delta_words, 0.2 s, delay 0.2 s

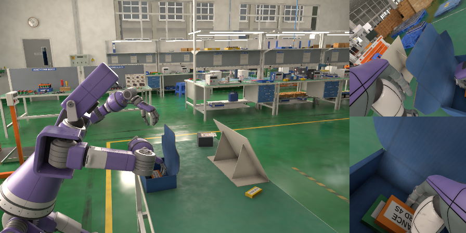R -119 656 1310, 0 100 0, 96 0 29, 51, tips 16 12 124, 21 78 125, 4 78 125, -12 77 122. L -153 409 1484, 19 98 1, -90 17 41, 25, tips 15 -26 124, 21 -67 125, 4 -67 125, -13 -67 122. Base. Camera 691, 0 24 97, 100 2 0

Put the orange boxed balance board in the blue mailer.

R down 1 open 6t500497500i500502500m500503500r500503500 L right 0t500500500i500499500m500500500r500500500
